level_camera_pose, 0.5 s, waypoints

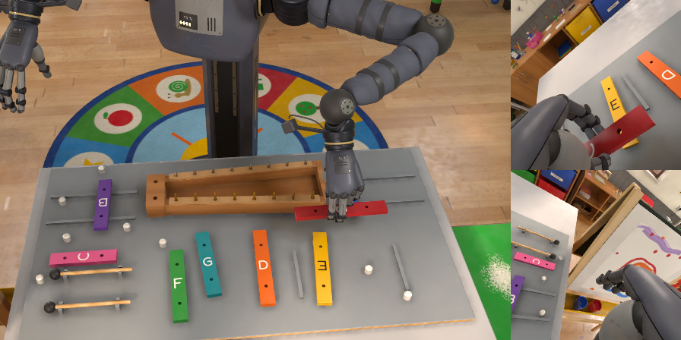R -451 807 1036, 0 100 0, -28 0 -96, 96, tips 15 -12 123, 21 106 124, 4 106 125, -13 107 122, -28 104 102. L 173 1011 894, 0 100 0, -12 0 99, 25, tips 15 -26 124, 23 -66 125, 6 -65 125, -10 -43 56, -22 -42 51. Camera 1104, 1 71 71, 100 -1 0
R387702509500600500472500404096t500500500i500500500m500500500r500500500l500500500 L543753473500600500488500599025t500500500i500500500m500500500r500500500l500500500

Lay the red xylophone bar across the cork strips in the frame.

L538747493500600500566500575010t501480494i499510497m499510497r500499500
